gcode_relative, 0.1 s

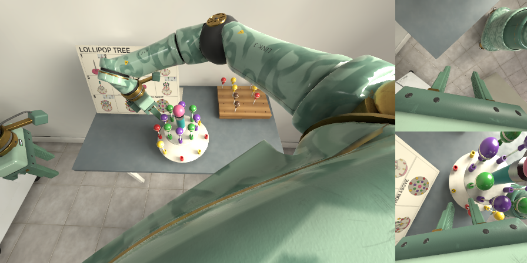R 487 -106 157, -15 -30 -94, -97 -11 19, 32. L 432 220 233, 0 0 -100, -100 -2 0, 48. Base. Head -33 60. Camera 102 -36 639, 42 -28 -86, -55 -83 0

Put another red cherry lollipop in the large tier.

T1 G91 G1 X11.8 Y-21.9 Z-2.3 A-0.5 B-1.1 C0.7 S32.2
